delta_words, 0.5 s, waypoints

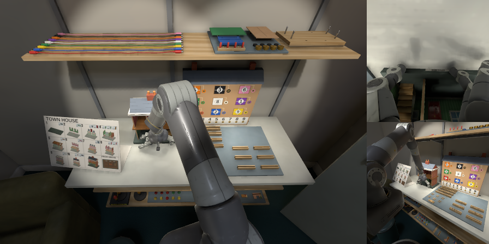R -146 865 694, -2 96 29, -100 -1 -2, 110, tips 0 -68 176, 30 124 158, 0 66 178, -30 125 157. Base. Camera 889, 0 70 72, 100 0 0

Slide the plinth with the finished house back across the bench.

R up 2 away 11 tipaway 1 close 1t500500500i500501500m500499500r500501500 B500500500
